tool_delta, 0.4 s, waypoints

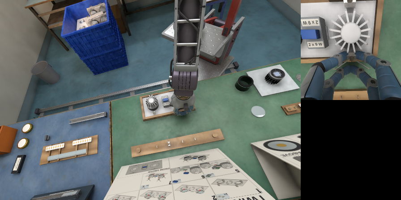R 46 623 272, 0 100 1, 99 0 15, 11, tips 19 -12 145, 18 16 145, -18 3 146, -18 -6 146. Base. Camera 655, -15 87 47, 99 17 0

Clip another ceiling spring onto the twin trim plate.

R500500498500499500489t500517493i500475489m500475485r500525486 B500500500
